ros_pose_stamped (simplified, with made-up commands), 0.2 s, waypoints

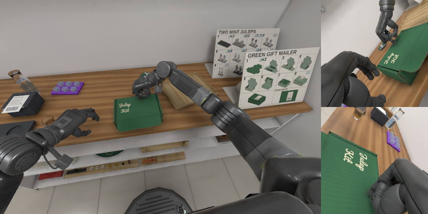R 573 -11 883, 5 14 -99, 32 94 15, 0, tips 21 44 80, 18 45 124, 6 43 74, -10 40 66, -22 39 60. L 406 186 947, 39 -15 -91, -74 53 -41, 37, tips 15 -21 124, 23 -73 125, 6 -73 125, -10 -40 66, -21 -39 60. Base. Head -12 48. Camera 84 -15 1384, 63 -14 -77, -21 -98 1
right_pose: {position: {x: 0.5730, y: -0.0114, z: 0.8835}, orientation: {x: 0.165, y: 0.984, z: 0.072, w: 0.015}}
right_gripper: {position: 0.0000}
right_thumb: {thumb_x: 0.0209, thumb_y: 0.0440, thumb_z: 0.0802}
right_index: {index_x: 0.0176, index_y: 0.0454, index_z: 0.1237}
right_middle: {middle_x: 0.0061, middle_y: 0.0432, middle_z: 0.0745}
right_ring: {ring_x: -0.0099, ring_y: 0.0400, ring_z: 0.0665}
right_little: {little_x: -0.0224, little_y: 0.0391, little_z: 0.0597}
left_pose: {position: {x: 0.4056, y: 0.1855, z: 0.9470}, orientation: {x: -0.454, y: 0.865, z: -0.163, w: 0.141}}
left_gripper: {position: 0.0373}
left_thumb: {thumb_x: 0.0150, thumb_y: -0.0207, thumb_z: 0.1242}
left_index: {index_x: 0.0233, index_y: -0.0730, index_z: 0.1254}
left_middle: {middle_x: 0.0065, middle_y: -0.0731, middle_z: 0.1252}
left_ring: {ring_x: -0.0099, ring_y: -0.0404, ring_z: 0.0663}
left_little: {little_x: -0.0210, little_y: -0.0391, little_z: 0.0595}
base: {forward: 0.0000, left: 0.0000, turn_left: 0.000}
head: {pan: -0.207, tilt: 0.839}

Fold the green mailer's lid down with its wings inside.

right_pose: {position: {x: 0.5738, y: -0.0128, z: 0.8768}, orientation: {x: 0.165, y: 0.984, z: 0.068, w: 0.015}}
right_thumb: {thumb_x: 0.0211, thumb_y: 0.0443, thumb_z: 0.0807}
right_index: {index_x: 0.0156, index_y: 0.0533, index_z: 0.1257}
right_middle: {middle_x: 0.0060, middle_y: 0.0430, middle_z: 0.0751}
right_ring: {ring_x: -0.0098, ring_y: 0.0402, ring_z: 0.0664}
left_pose: {position: {x: 0.4065, y: 0.1786, z: 0.9474}, orientation: {x: -0.525, y: 0.825, z: -0.174, w: 0.119}}
left_gripper: {position: 0.0376}
left_thumb: {thumb_x: 0.0149, thumb_y: -0.0206, thumb_z: 0.1249}
left_middle: {middle_x: 0.0060, middle_y: -0.0724, middle_z: 0.1256}
left_ring: {ring_x: -0.0099, ring_y: -0.0397, ring_z: 0.0656}
left_little: {little_x: -0.0215, little_y: -0.0391, little_z: 0.0588}
base: {forward: 0.0002, left: 0.0000, turn_left: 0.000}
